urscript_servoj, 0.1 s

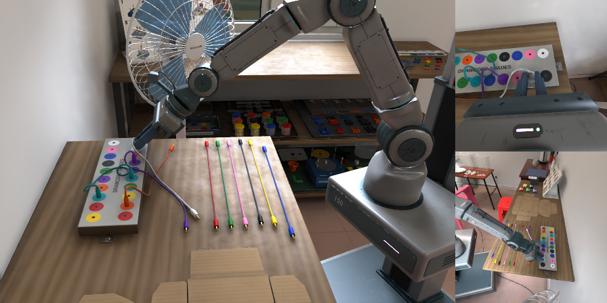R joints 28 25 4 102 9 8 -13, 663 -260 44, 67 -25 -70, -34 -94 1, 14. Torso joints 305. Camera 869 646 545, -38 -78 -50, -90 43 2
servoj([0.4842, 0.4415, 0.0760, 1.7794, 0.1612, 0.1329, -0.2341])
rq_move(222)
set_torso([0.305])

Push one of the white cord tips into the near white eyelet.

servoj([0.4635, 0.4302, 0.0529, 1.7365, 0.1563, 0.1863, -0.2203])
